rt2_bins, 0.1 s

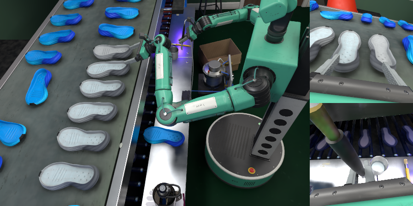R 602 -284 902, 73 29 -61, 39 -92 2, 15. L 739 165 1115, 89 20 -41, 22 -97 1, 110. Base. Camera 151 981 1920, 32 -53 -78, -92 -38 -11

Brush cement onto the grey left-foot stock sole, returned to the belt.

0 128 128 128 128 128 128 254 129 110 130 128 128 127 2 128 128 128
